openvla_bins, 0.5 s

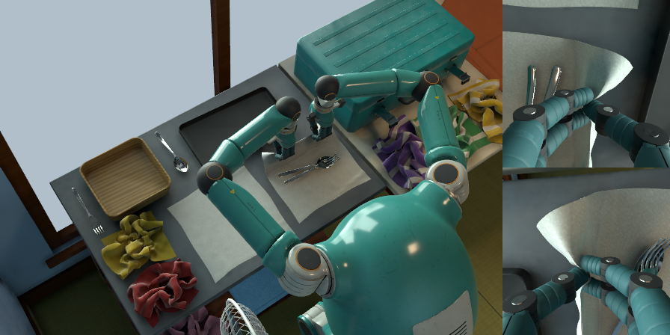R 208 -108 1975, -4 51 86, 55 73 -41, 0, tips 0 -7 145, 12 3 146, -12 3 146. L 90 -45 1931, -5 50 87, -55 -74 39, 0, tips 0 6 145, 12 -2 147, -12 -3 147. Base. Camera 2466, 2 -52 -85

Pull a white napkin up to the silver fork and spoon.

140 142 113 146 117 135 0 128 128 128 128 128 128 128 128 128 141 142 113 147 119 134 0 128 128 128 128 128 128 128 128 128 128 128 128
